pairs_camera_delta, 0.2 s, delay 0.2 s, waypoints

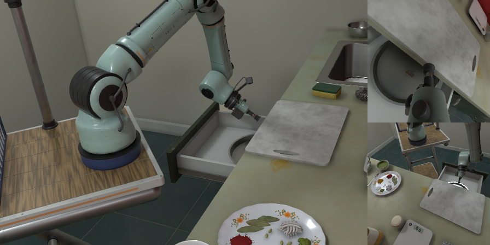R 263 -12 1524, 81 59 1, 17 -22 -96, 40. Camera 883, -11 -88 -47

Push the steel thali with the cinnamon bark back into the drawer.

position x=-68 y=-12 z=+34 rotation rx=+4.2 ry=-6.5 rz=+11.1
